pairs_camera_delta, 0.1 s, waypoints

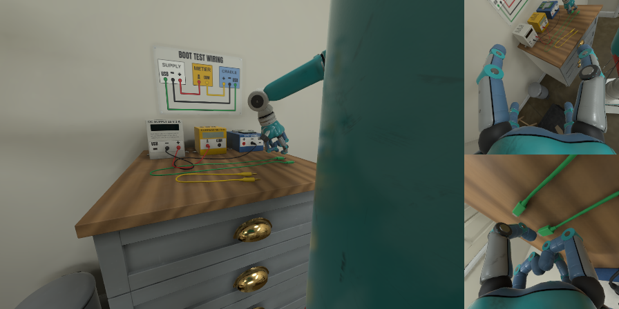R 184 -7 592, 43 84 33, -28 -23 93, 25, tips 0 -19 111, 7 0 74, 0 19 111, -5 0 74. L -328 -256 -99, 20 35 92, 97 -20 -13, 126, tips 0 73 123, 73 0 123, 0 -73 123, -73 0 123. Base. Head -58 13. Camera 156, 0 -97 -23

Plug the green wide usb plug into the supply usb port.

R: position x=-8 y=+25 z=+6 rotation rx=+0.0 ry=+2.0 rz=+0.4 grip=+2 thumb thumb_x=+0 thumb_y=-1 thumb_z=+0 index index_x=+84 index_y=+0 index_z=+38 middle middle_x=+0 middle_y=+1 middle_z=+0 ring ring_x=-90 ring_y=+0 ring_z=+36 | L: position x=+0 y=+0 z=+0 | base forward=+0 left=+0 turn_left=+0.0 | head pan=+0.1 tilt=+0.0
